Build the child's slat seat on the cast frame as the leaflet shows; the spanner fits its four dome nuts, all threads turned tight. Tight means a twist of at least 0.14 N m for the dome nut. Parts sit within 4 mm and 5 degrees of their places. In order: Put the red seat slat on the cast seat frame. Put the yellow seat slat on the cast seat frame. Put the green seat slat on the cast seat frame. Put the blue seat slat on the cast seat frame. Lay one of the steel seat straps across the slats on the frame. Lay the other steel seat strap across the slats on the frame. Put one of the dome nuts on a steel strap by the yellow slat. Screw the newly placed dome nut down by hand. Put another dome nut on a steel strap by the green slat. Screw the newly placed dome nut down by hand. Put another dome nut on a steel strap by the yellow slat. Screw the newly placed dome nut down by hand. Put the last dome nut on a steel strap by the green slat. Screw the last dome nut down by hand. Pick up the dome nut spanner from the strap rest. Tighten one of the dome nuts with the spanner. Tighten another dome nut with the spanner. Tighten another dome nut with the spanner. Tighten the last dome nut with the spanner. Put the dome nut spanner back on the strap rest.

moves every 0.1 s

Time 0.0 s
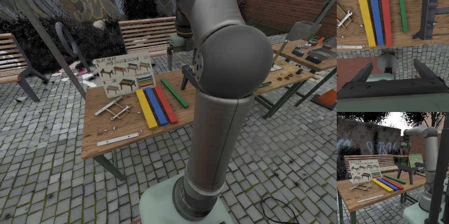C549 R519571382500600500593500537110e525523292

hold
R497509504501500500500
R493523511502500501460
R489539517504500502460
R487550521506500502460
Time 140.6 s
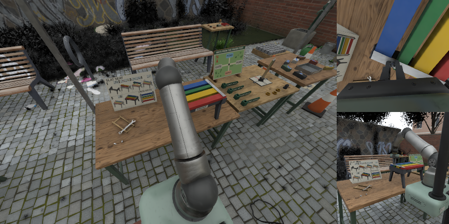C549 R504652431500600499575499433012e502564346

R499500500501559500500
R498500500500558500500
R498500500500559500500
R499500500500559500500
R499500500500559500500e484509499
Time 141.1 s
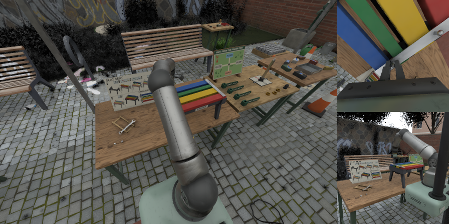C549 R504652431500600500472500404012e495567345

R499500500500559500500
R498500500500559499500
R499500500500558499500
R499500500500557500500
R499500500500539500500
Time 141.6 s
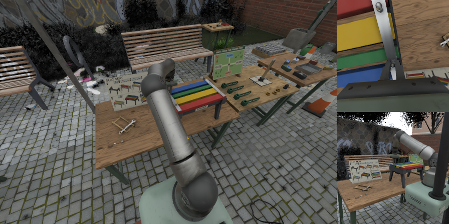C549 R504652431500600499402500482012e488572345

R499500500500515500500
hold
hold
R499500500500499500510
R499500500500499500509
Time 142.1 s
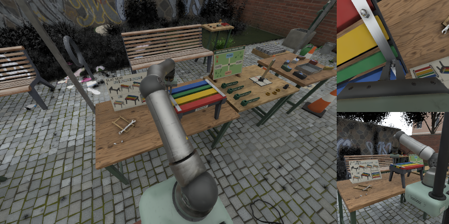C549 R504652431500600499400500496017e487573345

R499500500
hold
R501500500500491500500
R500500500500468500500
R500500500500449500500
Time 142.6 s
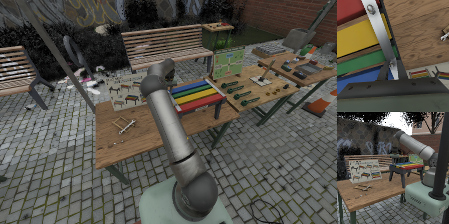C549 R504652431500600500401500483021e489572345

R501500500500442500500
R501500500500441500500
R500500500500441501500e510494501
R500500500499441500500
R500500500500441500500
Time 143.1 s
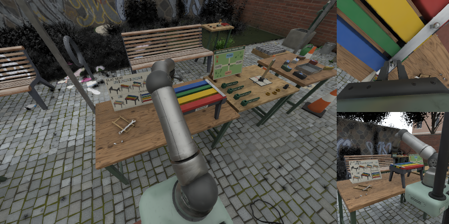C549 R504652431501600500481500402021e495568345

R500500500500441501500
R500500499500442500500
R500500500500442500500
R500500500499441500500
R501500501499441500500
